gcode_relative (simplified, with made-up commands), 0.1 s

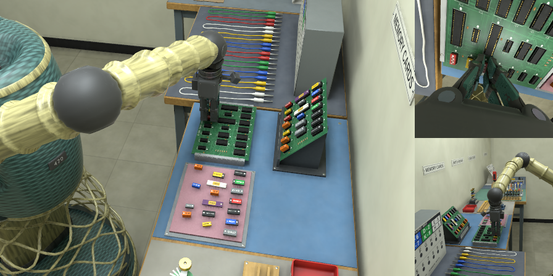R 440 380 46, 0 0 -100, 40 -92 0, 9. Camera 989 -457 911, -40 60 -69, 83 55 0

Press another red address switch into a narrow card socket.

G91 G1 X0.0 Y0.0 Z0.0 A0.0 B0.0 C0.0 S24.9
